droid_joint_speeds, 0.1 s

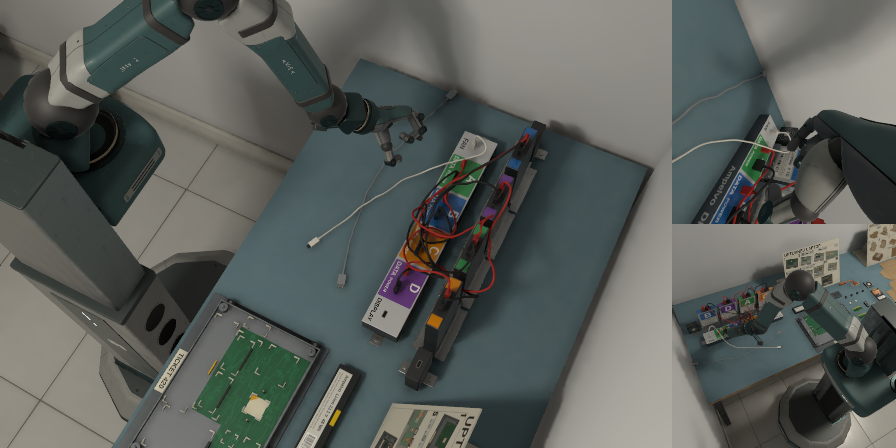R joints 53 49 114 -31 -53, 391 -466 138, -17 -57 -80, 97 -23 -4, 32, tips 16 15 109, 16 79 109, 6 43 74. Torso joints 768. Base. Camera -342 -789 1431, 36 26 -89, 46 -88 -7

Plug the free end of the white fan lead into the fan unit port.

[0.25, -0.26, 0.30, 0.43, 0.31, 0.67, 0.000, 0.000, 0.000, 0.000, 0.000, 0.000, 0.000, 0.000, 0.000, 0.000, 0.000, 0.000, 0.00]
